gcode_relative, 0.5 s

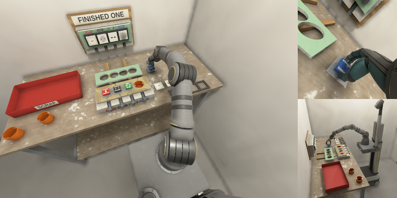R 670 -128 52, 0 0 -100, 100 -1 0, 38, tips 13 14 104, 20 65 105, 5 65 105. Base. Camera 8 134 641, 54 -19 -82, -34 -94 0

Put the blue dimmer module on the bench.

G91 G1 X-0.2 Y-0.3 Z-4.9 A0.0 B0.0 C0.0 S23.2
M100 (thumb) -0.7 -4.4 1.5
M100 (index) 0.5 1.8 0.1
M100 (middle) -0.3 2.0 0.5
